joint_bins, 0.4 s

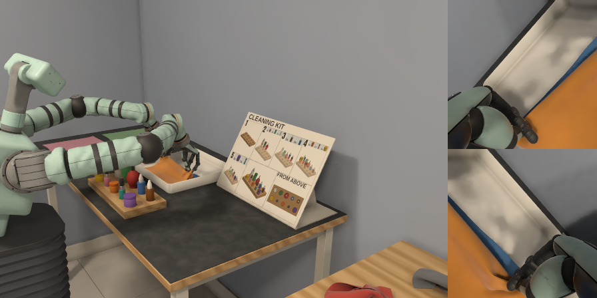R joints 109 44 -79 74 98 -84 81, 691 -88 855, -15 0 -99, 99 1 -15, 0, tips 10 41 101, 17 32 101, 3 49 106. L joints 108 48 -79 79 98 -85 84, 680 101 856, -15 0 -99, -99 -1 15, 0, tips 9 -49 97, 16 -30 100, 4 -58 103. Torso joints 109. Base. Camera -91 -1455 1461, 54 78 -32, 82 -57 0

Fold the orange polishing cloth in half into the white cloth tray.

121 112 131 95 126 137 106 0 128 128 128 128 128 128 128 128 128 121 114 130 99 123 137 108 0 128 128 128 128 128 128 128 128 128 128 128 128 128
